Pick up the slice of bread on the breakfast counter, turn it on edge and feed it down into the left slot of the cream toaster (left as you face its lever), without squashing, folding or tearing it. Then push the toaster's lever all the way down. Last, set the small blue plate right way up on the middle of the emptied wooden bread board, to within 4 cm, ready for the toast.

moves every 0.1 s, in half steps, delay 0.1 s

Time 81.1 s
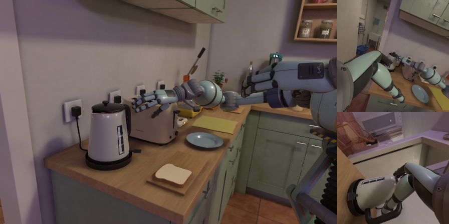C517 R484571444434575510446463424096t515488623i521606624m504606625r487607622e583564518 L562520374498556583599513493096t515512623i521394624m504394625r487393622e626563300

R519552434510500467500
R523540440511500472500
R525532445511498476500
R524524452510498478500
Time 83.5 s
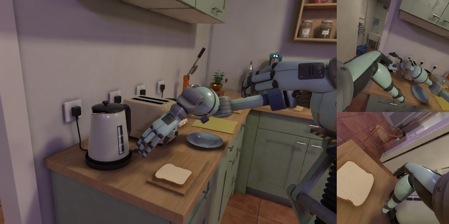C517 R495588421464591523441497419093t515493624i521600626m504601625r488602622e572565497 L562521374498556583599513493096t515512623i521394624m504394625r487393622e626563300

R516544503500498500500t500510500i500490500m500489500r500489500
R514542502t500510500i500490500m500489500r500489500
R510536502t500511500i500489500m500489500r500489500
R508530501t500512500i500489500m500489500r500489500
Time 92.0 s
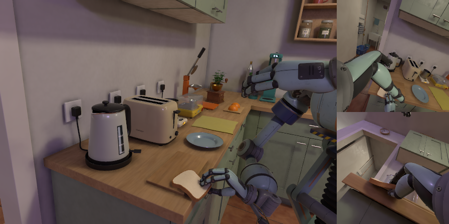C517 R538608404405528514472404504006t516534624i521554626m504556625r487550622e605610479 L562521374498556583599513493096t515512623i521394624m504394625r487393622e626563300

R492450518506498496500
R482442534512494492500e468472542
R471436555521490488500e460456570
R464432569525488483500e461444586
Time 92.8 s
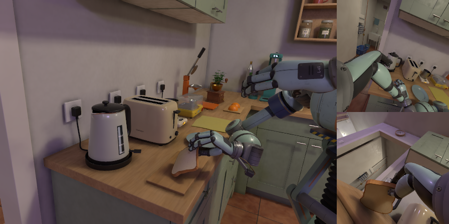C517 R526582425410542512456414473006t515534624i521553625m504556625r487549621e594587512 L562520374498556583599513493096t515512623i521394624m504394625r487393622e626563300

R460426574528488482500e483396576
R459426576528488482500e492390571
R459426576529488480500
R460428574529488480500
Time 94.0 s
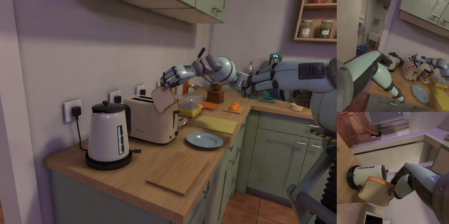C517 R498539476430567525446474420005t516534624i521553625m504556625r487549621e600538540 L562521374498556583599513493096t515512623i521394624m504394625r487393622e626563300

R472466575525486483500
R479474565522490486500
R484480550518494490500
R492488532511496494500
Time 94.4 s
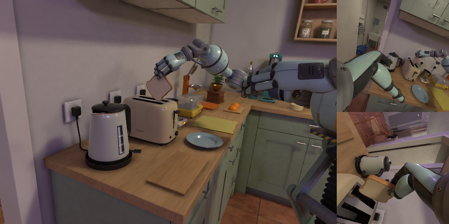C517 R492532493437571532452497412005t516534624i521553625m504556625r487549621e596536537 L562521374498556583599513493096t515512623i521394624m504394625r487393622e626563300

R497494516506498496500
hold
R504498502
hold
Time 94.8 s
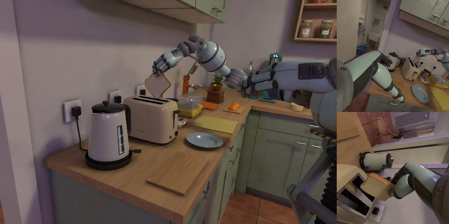C517 R491531495438571533453500412005t516534624i521553625m504556625r487549621e594536536 L562521374498556583599513493096t515512623i521394624m504394625r487393622e626563300

hold
hold
hold
hold
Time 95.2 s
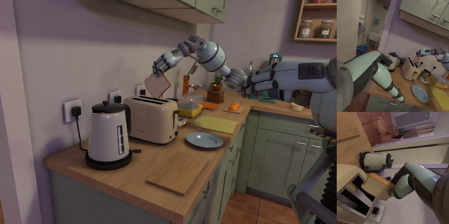C517 R491531495438571533453500412005t516534624i521553625m504556625r487549621e594536536 L562521374498556583599513493096t515512623i521394624m504394625r487393622e626563300

hold
hold
hold
hold
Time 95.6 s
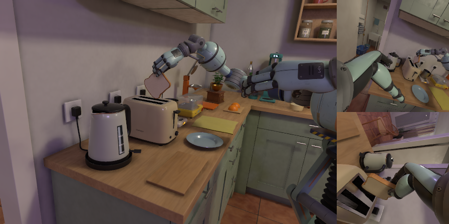C517 R491531495438571533453500412005t516534624i521553625m504556625r487549621e594536536 L562521374498556583599513493096t515512623i521394624m504394625r487393622e626563300

hold
hold
hold
hold
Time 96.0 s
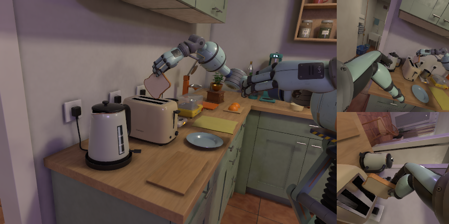C517 R491531495438571533453500412005t516534624i521553625m504556625r487549621e594536536 L562521374498556583599513493096t515512623i521394624m504394625r487393622e626563300

hold
hold
hold
hold
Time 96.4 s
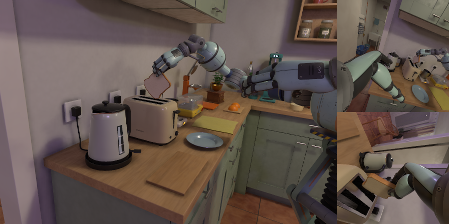C517 R491531495438571533453500412005t516534624i521553625m504556625r487549621e594536536 L562521374498556583599513493096t515512623i521394624m504394625r487393622e626563300

hold
hold
hold
R496500505
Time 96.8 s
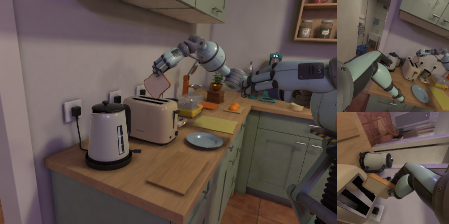C517 R491531495438571533453500412005t516534624i521553625m504556625r487549621e594536536 L562521374498556583599513493096t515512623i521394624m504394625r487393622e626563300

R485502509
R475504513
R467506516
R464506517500502500500
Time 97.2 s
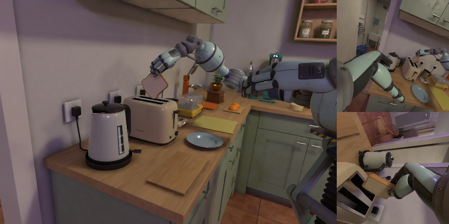C517 R487532497438571533453500412005t516534624i521553625m504556625r487549621e591536533 L562520374498556583599513493096t515512623i521394624m504394625r487393622e626563300

R467506516
R474508514
R482512511
R492518507499502502500
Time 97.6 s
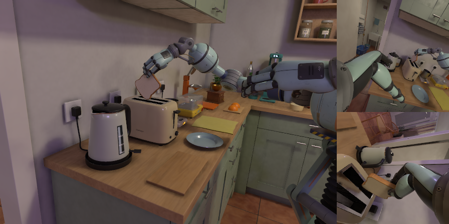C517 R479534500438571534452500412005t516534624i521553625m504556625r487549621e588537530 L562521374498556583599513493096t515512623i521394624m504394625r487393622e626563300

R499522502
R504526502
R504532502e491506491
R505540502
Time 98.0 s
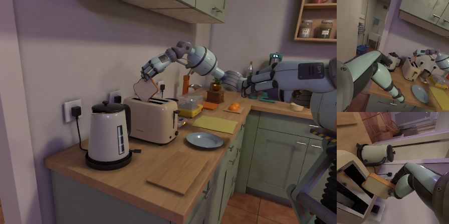C517 R478541501438571534451500413005t516534624i521553625m504556625r487549621e590538532 L562521374498556583599513493096t515512623i521394624m504394625r487393622e626563300

R505546502
R504548502
R504542502
R507534499
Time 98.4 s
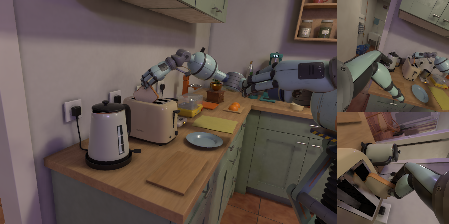C517 R478550501438571534451500413005t516534624i521553625m504556625r487549621e593541534 L562521374498556583599513493096t515512623i521394624m504394625r487393622e626563300

R512524497
R520514494
R526506490
R528508491
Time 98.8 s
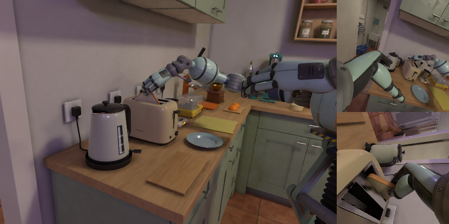C517 R481555500438571534451500413005t516534624i521553625m504556625r487549621e596541537 L562521374498556583599513493096t515512623i521394624m504394625r487393622e626563300

R528510491
R527512488
R526514490
R525516489
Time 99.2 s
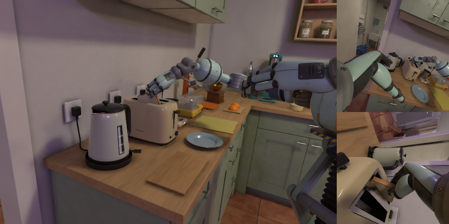C517 R486557497438571534451500413005t515535624i521553625m504556625r487549621e600541540 L562521374498556583599513493096t515512623i521394624m504394625r487393622e626563300

R524516491
R520514494
R515510496
hold
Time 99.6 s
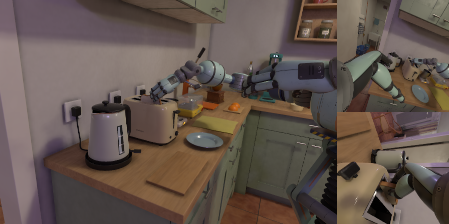C517 R490561495438571534451500413005t515535624i521553625m504556625r487549621e603540541 L562521374498556583599513493096t515512623i521394624m504394625r487393622e626563300

R504500500
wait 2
Ri500501500m500501500r500502500
Rt500496500i500507500m500506500r500509501
R504498502t500491500i500513500m500511500r500514501
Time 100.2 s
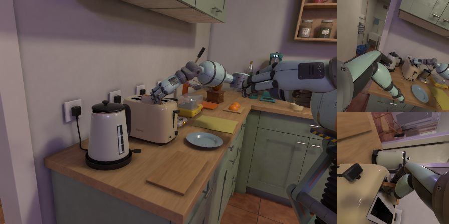C517 R491561494438571534451500413006t515535624i521554625m504557625r487550621e603540541 L562521374498556583599513493096t515512623i521394624m504394625r487393622e626563300

Rt500490500i500514500m500512500r500517500
Ri500512500
Ri500509500r500508499
Ri500506500m500501500r500503500
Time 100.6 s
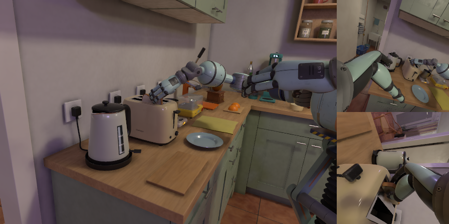C517 R491561494438571534451500413028t515525624i521568625m504569625r487568622e603540541 L562520374498556583599513493096t515512623i521394624m504394625r487393622e626563300

hold
hold
Ri500500501
R509496500
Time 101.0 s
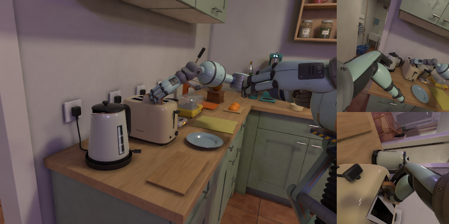C517 R491561494438571534451500413032t515524624i521572626m504570625r487570622e603540541 L562521374498556583599513493096t515512623i521394624m504394625r487393622e626563300

R518490495i500499500
R526484490i500498499
R535476485i500497499
R539476482495506502500i500498500
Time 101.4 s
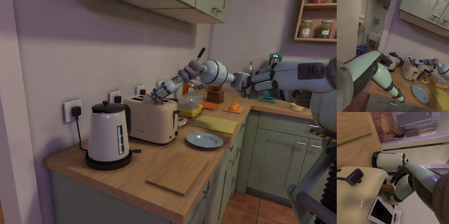C517 R495558492438571534451500413031t515524624i521570625m504570625r487570622e605539543 L562521374498556583599513493096t515512623i521394624m504394625r487393622e626563300

R538482480487514505500
R532490482481520507500
R528496482478524510500
R526500486475526511500
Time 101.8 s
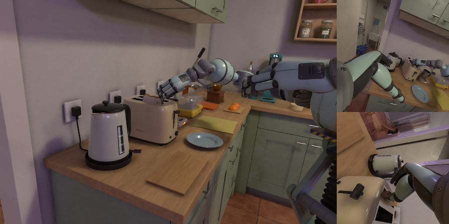C517 R503556487439572534438484423030t515524624i521569625m504570625r487570622e609537545 L562521374498556583599513493096t515512623i521394624m504394625r487393622e626563300

R526502492474526510500
R527504495474528510500
R525506498474528510500
R524508500474526510500
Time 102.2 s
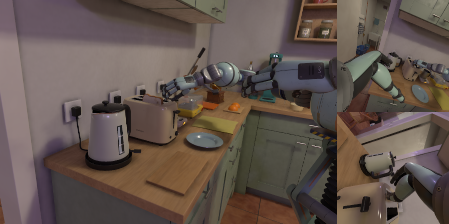C517 R507557485440573532427468439030t515524624i521569625m504570625r487570622e612536547 L562520374498556583599513493096t515512623i521394624m504394625r487393622e626563300

R524508500475526511500
R524508500476528509500
R525508498474528508500
R525508498474526510500
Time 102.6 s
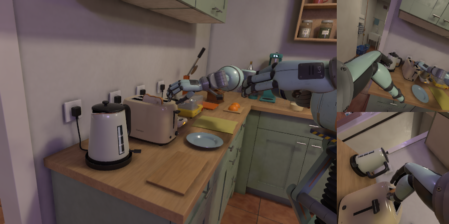C517 R513559485441575530420451466030t515524624i521569625m504570625r487570622e613536547 L562521374498556583599513493096t515512623i521394624m504394625r487393622e626563300

R522508499475526511500
R522510501475528511500
R521510503474526508500
R520512505474526508500
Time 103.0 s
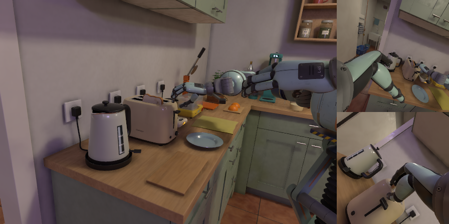C517 R516561484441576528419442489030t515524624i521569625m504570625r487570622e611538546 L562521374498556583599513493096t515512623i521394624m504394625r487393622e626563300

R518514504475528511500
R515516505475528511500
R513518506476526509500
R513516506479524508500
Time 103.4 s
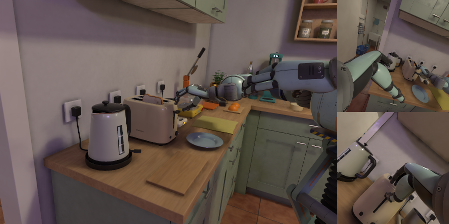C517 R519565485441576525425436517030t515524624i521569625m504570625r487570622e608542544 L562521374498556583599513493096t515512623i521394624m504394625r487393622e626563300

R509514504484518506500
R507508503489512504500
hold
hold
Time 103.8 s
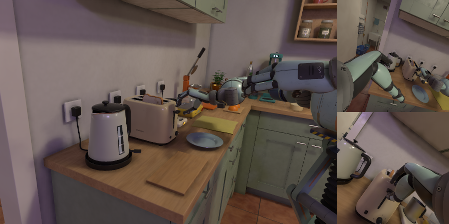C517 R520567485441577525429436530030t515524624i521569625m504570625r487570622e605545543 L562521374498556583599513493096t515512623i521394624m504394625r487393622e626563300

hold
R501506503
R501514503
R504526502
R504538502
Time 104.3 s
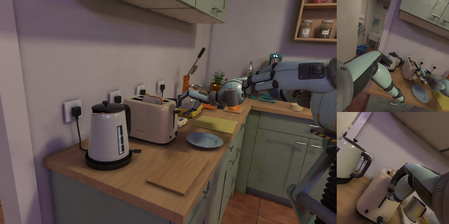C517 R520569485441577525429436529030t515524624i521569625m504570625r487570622e605546542 L562521374498556583599513493096t515512623i521394624m504394625r487393622e626563300

R502544501
R502546501e481524485
R504546502
R503544503
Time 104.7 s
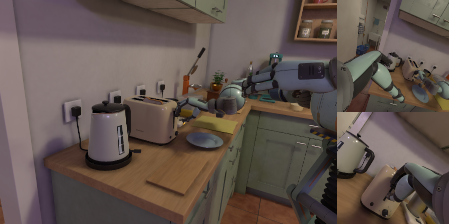C517 R520579485441577525429436529030t515524624i521569625m504570625r487570622e605548542 L562521374498556583599513493096t515512623i521394624m504394625r487393622e626563300

R501542503m500499500
R501536503
R502532501
R502526501m500498500
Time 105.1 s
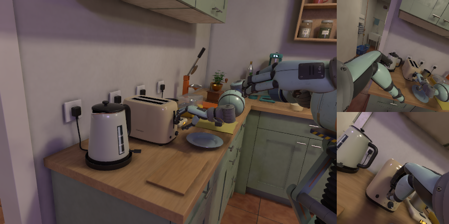C517 R520588485441577525429436529030t515524624i521569625m504570625r487570622e604551541 L562520374498556583599513493096t515512623i521394624m504394625r487393622e626563300

R502516501
R504508502m500500501
R504504502m500501500
hold
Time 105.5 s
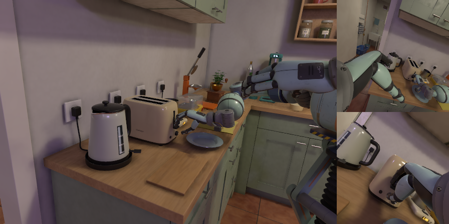C517 R520592485441577525429436529030t515524624i521569625m504569626r487570622e604552541 L562521374498556583599513493096t515512623i521394624m504394625r487393622e626563300

hold
hold
hold
R504496502 L504496502
R504488502m500499500e488504488 L504486502e495492506
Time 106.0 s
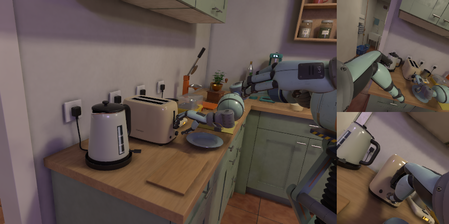C517 R520592485441577525429436529030t515524624i521569625m504570625r487570622e604552541 L562520374498556583599513493096t515512623i521394624m504394625r487393622e626563300

R503472503e488488488 L504472502e495476506
R503456503e487474490 L504456502e496462505
R504448502e487470490 L504448500e493456506
R503450499e486472487 L504450500e492458507
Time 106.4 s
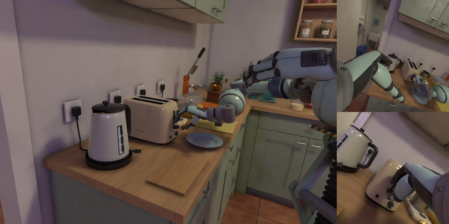C517 R520583485441577525429436529030t515524624i521569625m504569625r487570622e604545541 L562512374498556583599513493096t515512623i521394624m504394625r487393622e625555300

R502456501e486474487 L504456502e495462506
R502464501e486476487 L504464502e498468505
R504476502e486482487 L504474502e502476505
hold
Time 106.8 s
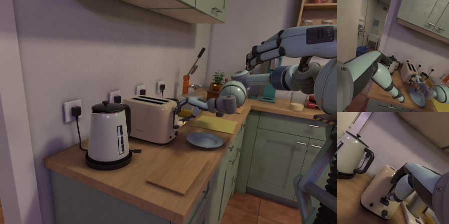C517 R520575485441577525429436529030t515524624i521569625m504569625r487570622e604536541 L562504374498556583599513493096t515512623i521394624m504394625r487393622e626547300

hold
hold
hold
hold
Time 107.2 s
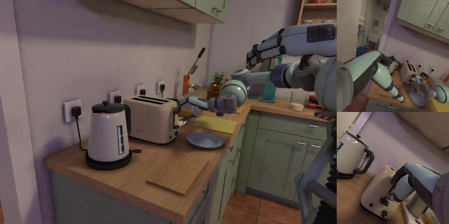C517 R520576485441577525429436529030t515524624i521569625m504569625r487570622e604536541 L562504374498556583599513493096t515512623i521394624m504394625r487393622e626547300

R515498496t500497500i500503500m500504500r500503500 L504496502
R530502487t500493500i500507500m500507500r500507500
R549518474500502500500t500490500i500510500m500510500r500510500
R564532465t500489500i500511500m500511500r500511500
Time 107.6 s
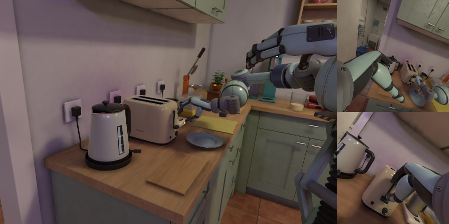C517 R528578481441577525429436530045t515517624i521577625m504577625r487578622e604538540 L562504374498556583599513493096t515512623i521394624m504394625r487393622e626547300

R570544457500504500500t500488500i500511500m500511500r500511500
R575556455500504500500t500488500i500511500m500511500r500511500
R578558454500504500500t500488500i500511500m500511500r500511500
R579554457500504500500t500489500i500511500m500511500r500511500
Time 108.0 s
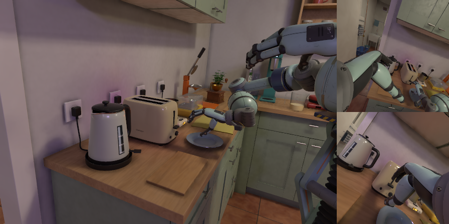C517 R542588472441577526430436532070t515504624i521589626m504589625r487590622e601552533 L562504374498556583599513493096t515512623i521394624m504394625r487393622e626547300

R570544468500504500500t500489500i500511500m500511500r500511500e502576457
R560536479t500489499m500512500r500510500e529578469
R554532487500504500500t500491499i500509499m500510500r500508500e550580477
R560536508t500494499r500507500e566564490
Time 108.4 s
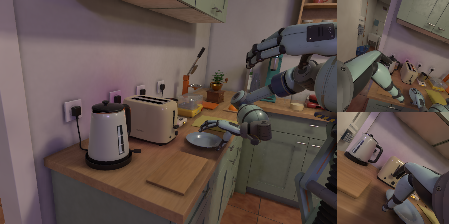C517 R555597466442577528431436534096t515490624i521602625m504603625r487603622e608568528 L562504374498556583599513493096t515512623i521394624m504394625r487393622e626547300

R568544529502504501500e577544509
R563540546502504501500e573516522
R549532557500504500500e565494532
R531522552e547486528
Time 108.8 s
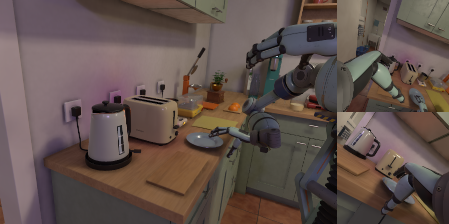C517 R568605475443577530432436536096t515488623i521605624m504606625r487607622e626571534 L562504374498556583599513493096t515512623i521394624m504394625r487393622e626547300

R521514536499502502500e531494514
R512506521e516502503
hold
hold
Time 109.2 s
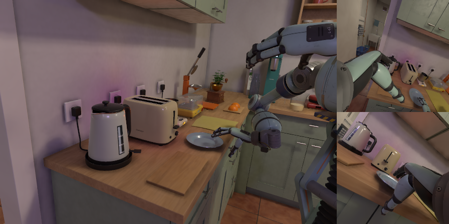C517 R570607480443577530433436536096t515488623i521605624m504606625r487607622e631569537 L562504374498556583599513493096t515512623i521394624m504394625r487393622e626547300

hold
hold
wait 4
R502510505
R503520508e509514491
